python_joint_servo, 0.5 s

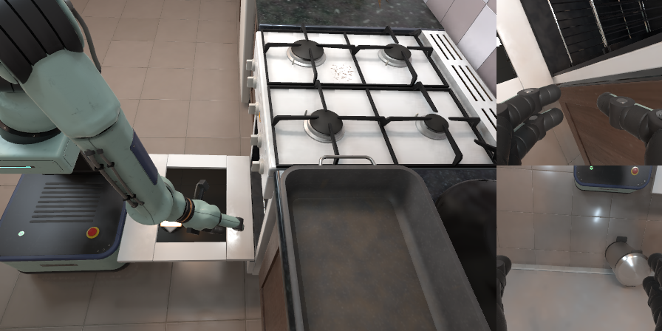R joints -21 12 -3 98 -46 92 -94, 500 -190 1018, 0 0 -100, 0 100 0, 152, tips 0 -92 177, 15 90 178, -15 90 178. L joints 24 38 -30 126 -128 33 -40, 299 670 618, -13 56 -82, 30 81 51, 40, tips 0 32 176, 15 -30 178, -15 -31 178. Torso joints 355. Camera 613 672 1379, -56 7 -82, 4 100 5
right.servo_j([-0.361, 0.203, -0.045, 1.714, -0.811, 1.613, -1.641])
right.gripper.move(0.152)
right.move_thumb(0.000, -0.092, 0.177)
right.move_index(0.015, 0.090, 0.178)
right.move_middle(-0.015, 0.090, 0.178)
left.servo_j([0.411, 0.670, -0.532, 2.196, -2.231, 0.576, -0.695])
left.gripper.move(0.040)
left.move_thumb(0.000, 0.032, 0.176)
left.move_index(0.015, -0.030, 0.178)
left.move_middle(-0.015, -0.031, 0.178)
torso.move(0.355)

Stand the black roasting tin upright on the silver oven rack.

right.servo_j([-0.362, 0.202, -0.044, 1.714, -0.812, 1.614, -1.641])
left.servo_j([0.381, 0.589, -0.632, 2.130, -1.945, 0.160, -1.082])
